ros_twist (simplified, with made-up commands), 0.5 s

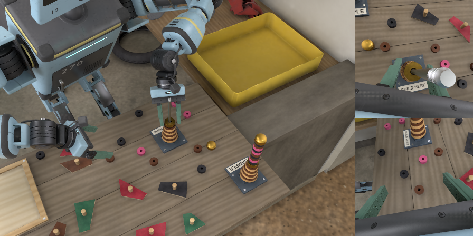R 451 -159 117, 12 70 -71, 99 -16 0, 110. L 536 67 115, 45 -29 -84, -56 -83 -2, 48. Base. Camera 1081 -413 1033, -46 43 -78, 67 74 1

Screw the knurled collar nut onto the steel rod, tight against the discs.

right_twist: {linear: {x: 0.000, y: 0.000, z: 0.000}, angular: {x: 0.00, y: 0.00, z: 0.00}}
right_gripper: {position: 0.110}
left_twist: {linear: {x: 0.002, y: 0.002, z: 0.010}, angular: {x: 0.00, y: -0.02, z: 0.83}}
left_gripper: {position: 0.048}
cmd_vel: {linear: {x: 0.000, y: 0.000}, angular: {z: 0.000}}
